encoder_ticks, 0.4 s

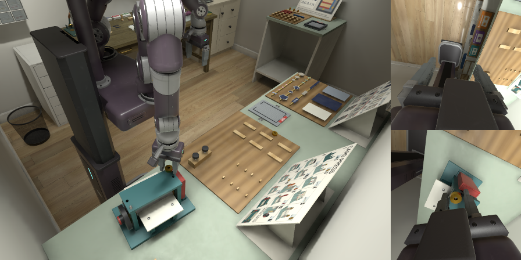R joints 118 14 44 127 2 -5 -152, -35 -365 1008, 0 1 -100, 52 -85 -1, 37. L joints -33 18 31 82 0 49 33, 412 -42 1148, 0 0 -100, 0 -100 0, 94. Torso joints 872. Base. Camera -350 -769 1679, 53 49 -69, 71 -70 5
3394,2207,2549,3498,2072,1990,317,37,1671,2257,2403,2976,2048,2605,2425,94,872,0,0,2048

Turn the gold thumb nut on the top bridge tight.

3397,2202,2554,3497,2045,1988,416,4,1671,2258,2402,2975,2047,2605,2425,94,872,0,0,2048
